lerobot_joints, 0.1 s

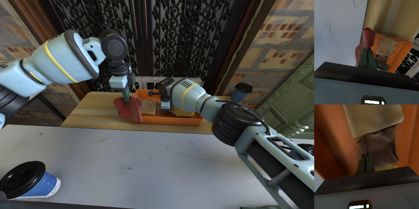R joints 107 -3 -86 40 73 -77 -46, 663 -17 10, 13 0 -99, 99 0 13, 3. L joints 123 31 -80 92 92 -101 151, 545 152 212, 0 1 -100, 100 1 0, 2. Torso joints 360. Base. Head 3 45. Camera 211 4 514, 71 4 -71, 5 -100 0
{"right_j1.pos": 106.7, "right_j2.pos": -3.1, "right_j3.pos": -86.5, "right_j4.pos": 39.7, "right_j5.pos": 72.7, "right_j6.pos": -76.5, "right_j7.pos": -45.9, "right_grip.pos": 2, "left_j1.pos": 123.1, "left_j2.pos": 31.2, "left_j3.pos": -80.3, "left_j4.pos": 91.7, "left_j5.pos": 92.3, "left_j6.pos": -101.3, "left_j7.pos": 151.3, "left_grip.pos": 2, "t1.pos": 360.4, "forward.pos": 0.0, "left.pos": 0.0, "turn_left.pos": 0.0, "pan.pos": 3.1, "tilt.pos": 45.0}

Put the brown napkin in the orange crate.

{"right_j1.pos": 106.7, "right_j2.pos": -3.1, "right_j3.pos": -86.5, "right_j4.pos": 39.6, "right_j5.pos": 72.7, "right_j6.pos": -76.5, "right_j7.pos": -46.0, "right_grip.pos": 0, "left_j1.pos": 123.1, "left_j2.pos": 31.2, "left_j3.pos": -80.3, "left_j4.pos": 91.7, "left_j5.pos": 92.3, "left_j6.pos": -101.3, "left_j7.pos": 151.3, "left_grip.pos": 0, "t1.pos": 360.4, "forward.pos": 0.0, "left.pos": 0.2, "turn_left.pos": 0.0, "pan.pos": 3.1, "tilt.pos": 45.0}
